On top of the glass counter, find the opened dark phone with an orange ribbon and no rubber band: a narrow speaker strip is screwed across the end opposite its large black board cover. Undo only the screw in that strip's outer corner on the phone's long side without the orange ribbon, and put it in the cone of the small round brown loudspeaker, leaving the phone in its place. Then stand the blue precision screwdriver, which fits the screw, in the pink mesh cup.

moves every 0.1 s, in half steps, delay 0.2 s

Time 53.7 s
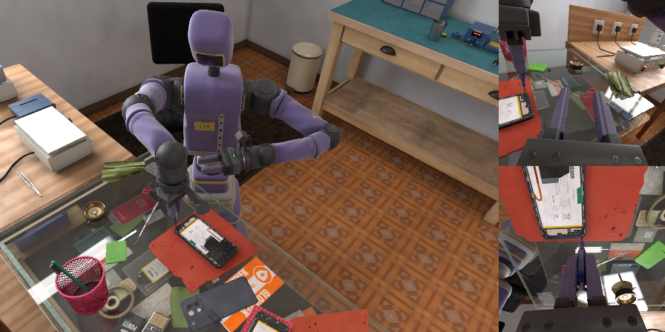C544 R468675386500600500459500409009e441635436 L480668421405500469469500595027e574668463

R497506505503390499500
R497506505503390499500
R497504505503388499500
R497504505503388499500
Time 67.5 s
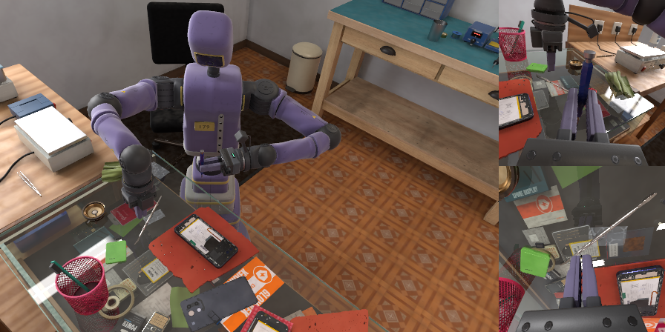C544 R444683390497600497577505564002e417639441 L479668421405500469469500595009e574668463

R415490521503510499500e469500525
R425490520503508499500
R444492516
R465494511500504500500
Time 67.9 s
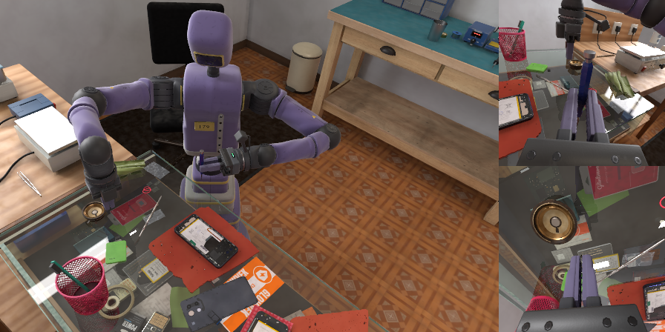C544 R422681395500600499582501557002e404640450 L479668421405500469469500595009e574668463

R483496507
hold
hold
hold
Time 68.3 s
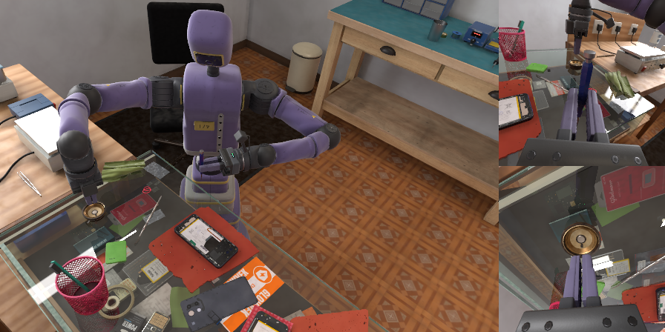C544 R415680396500600500583500555002e402640451 L479668421405500469469500595009e574668463

hold
hold
R505498503
hold
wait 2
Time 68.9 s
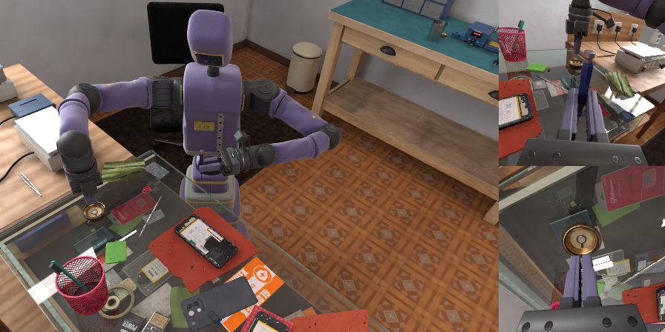C544 R415680396500600500583500555002e402640451 L479668421405500469469500595009e574668463

R501506503
R501516503
R501526503
R500532504
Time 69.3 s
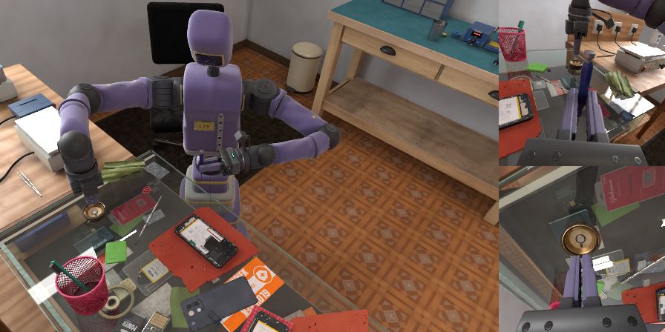C544 R415681396500600500583500555002e402641451 L479668421405500469469500595009e574668463

R500530504
R500524504
R501518503
R501510503
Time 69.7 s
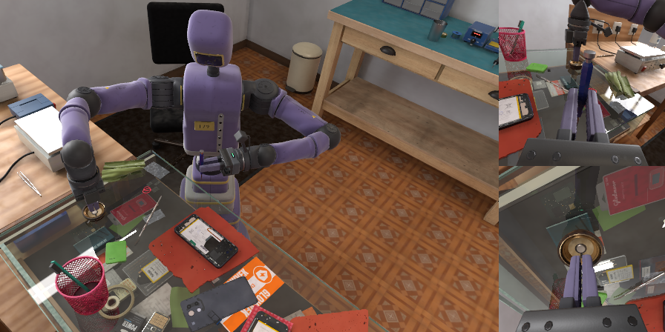C544 R415688396500600500583500555002e401644451 L479668421405500469469500595009e574668463

R503504504
R503502504502500501514
R501500503502500501507
hold
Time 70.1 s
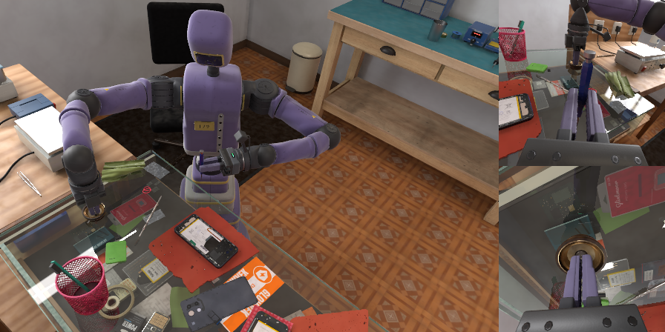C544 R415690396500600500583500555002e401645451 L479668421405500469469500595009e574668463

hold
hold
hold
hold
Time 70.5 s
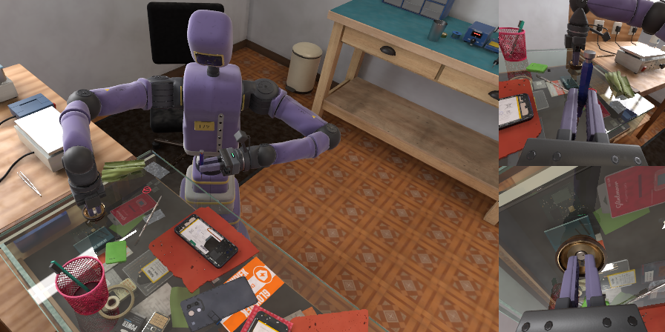C544 R415690396500600500583500555007e401645451 L479668421405500469469500595009e574668463

hold
R503488504
R503478504
R503466504
R501458503
R501462503
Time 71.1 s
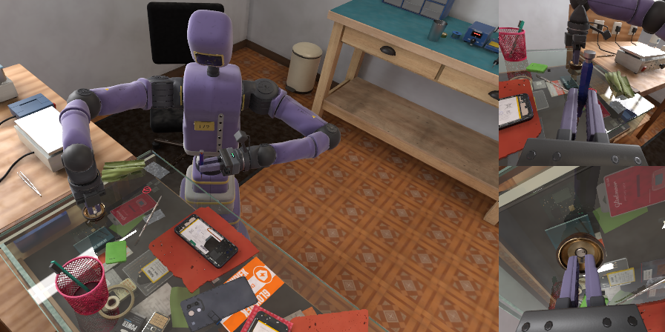C544 R415687396499600500583500555007e402643451 L479668421405500469469500595009e574668463

R503474504
R503486504
hold
hold
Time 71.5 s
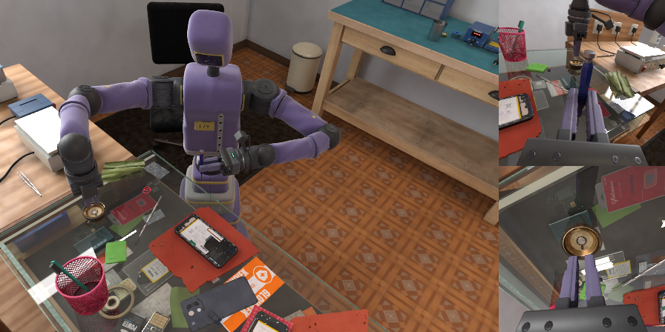C544 R415680396500600500583500555007e403641451 L479668421405500469469500595009e574668463

hold
R514496507495502497503
R531490509489504494506e495492509
R554482512484506492500e494488512
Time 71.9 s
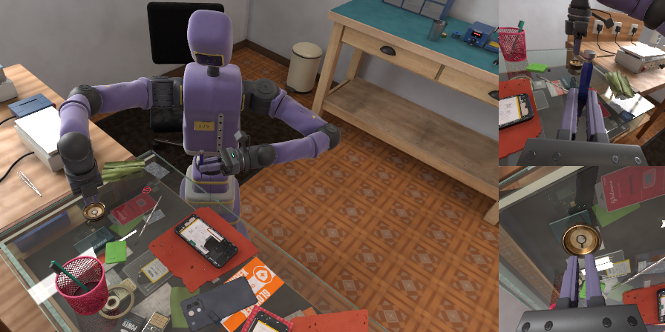C544 R415680396500600500583500555007e403641451 L479668421405500469469500595009e574668463

R575478516479508489503e491494513
R587474518472510488500e493490514
R594470519470510484504
R598470519470510484500
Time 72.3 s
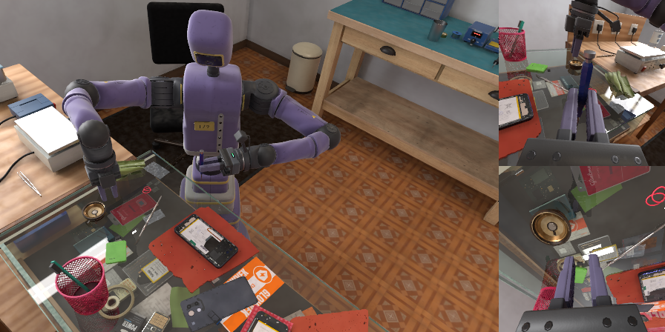C544 R428676399506599486586502550016e400640454 L479668421405500469469500595009e574668463

R598470519470510484503
R598468519470510484500
R598468519470508484504
R598468519470508484500e532470483
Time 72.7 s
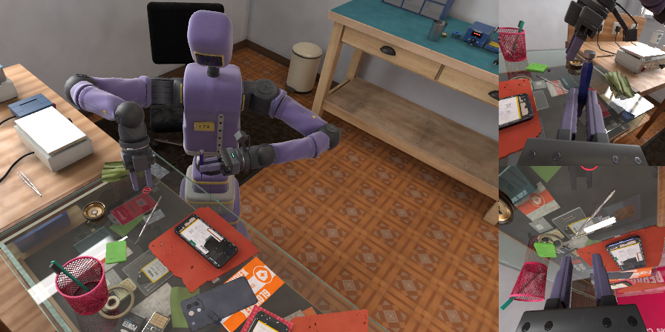C544 R451669403515591460591503541023e400636456 L479668421405500469469500595009e574668463

R595468520470510484500e539464482
R592468523471508483500e546464481
R586470524474506484500
R569476531480506490500
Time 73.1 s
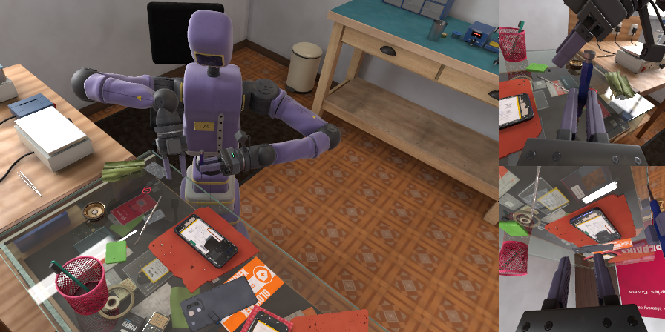C544 R472663408521577440594501534027e409628453 L479668421405500469469500595009e574668463

R548484538486504493500
R525492542
R507498539
R497498532
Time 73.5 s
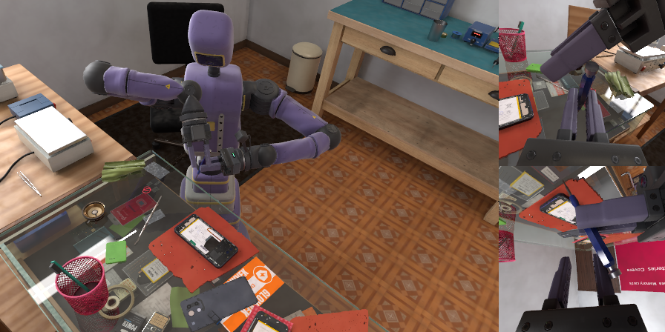C544 R483659415522569431595499531026e416622451 L480668422405499469469501595009e574668463

R496498525500498500474
hold
hold
hold
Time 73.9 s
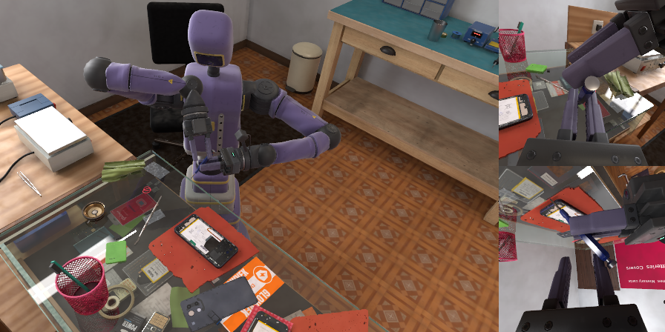C544 R482659419523569431595499531026e416621452 L479668422405499469469501595009e574668463

R498500504500500500500
hold
hold
hold
hold
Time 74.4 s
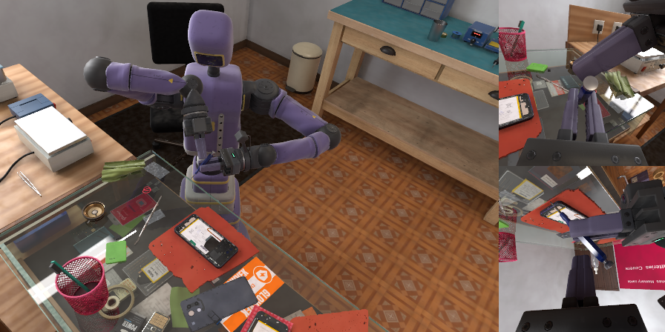C544 R482659420523569431595499531000e416621453 L480668421405500469469500595008e574668463

hold
R497498501
hold
hold
R498500504
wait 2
R498496504501496503500
R495494504502490505500
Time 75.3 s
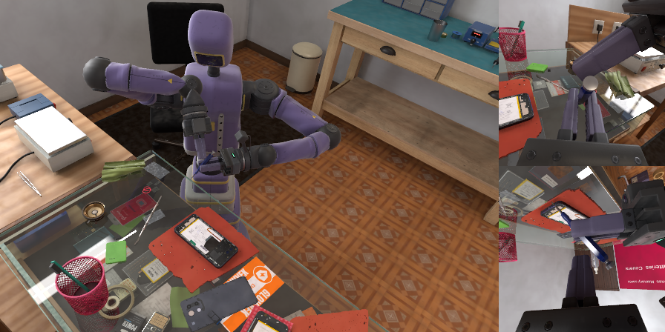C544 R482659420523569431595499531000e416621453 L480668421405500469469500595008e574668463

R494490508503482508500
R493486510504476513514
R493486510505474516507
R494488511504472518511
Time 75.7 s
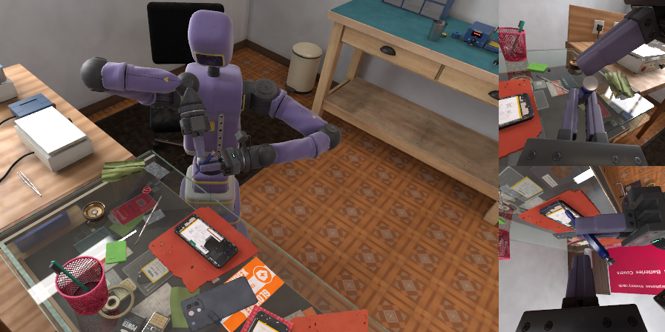C544 R481657421526572436590505543000e413622454 L479668421405500469469500595008e574668463

R497490510504470518500
R501492507504468518513
R505496507504470518500e505500496
R508498506505470516506e508500493
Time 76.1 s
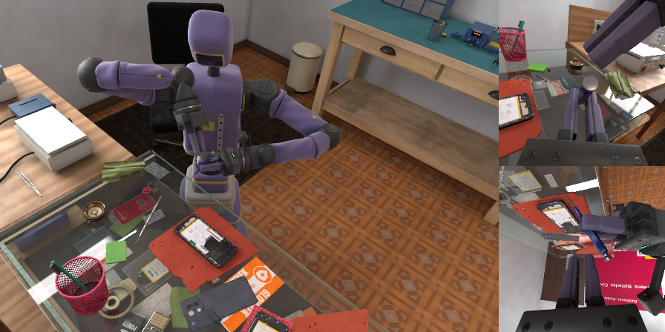C544 R480655422530578445577515563018e411624454 L479668421405500469469500595008e574668463

R508498506505470516500e510502489
R506500505504470518500
R508500506504470518500
R508500506504470518500
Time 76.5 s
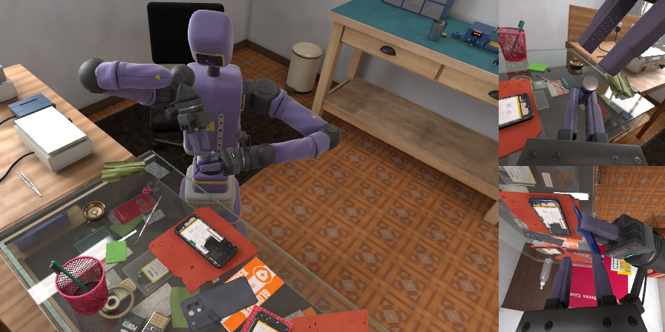C544 R482655423531584455558521579024e413623453 L479668421405500469469500595008e574668463

R508498506504470518500
R506498505504470518500
R506498505505470516500
R506500505505470516500
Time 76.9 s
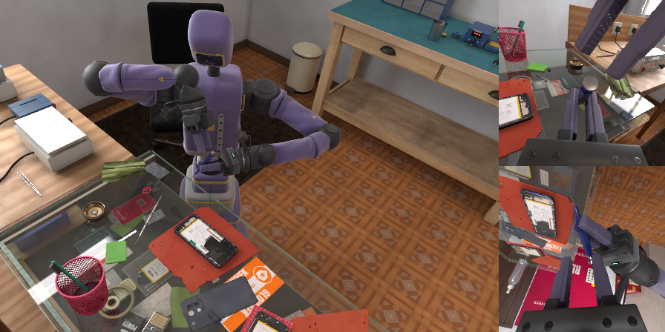C544 R484655424528589465534525590024e417623450 L479668421405500469469500595008e574668463

R506500505505472516500
R504498505503474515500
R503498506501482512500
R502500505501488507500
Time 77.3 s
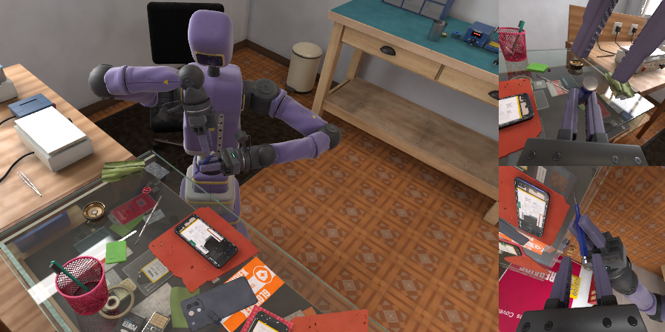C544 R485655425524594474511525596024e421624448 L480668421405500469469500595008e574668463

hold
hold
R500504500500500500500
R501512498
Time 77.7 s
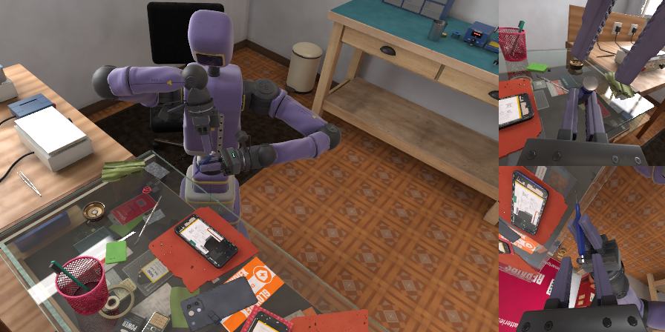C544 R486655425522594475504524597024e422623447 L480668421405500469469500595008e574668463

R502520496
R505524496e503506495
R504520497
R503514499
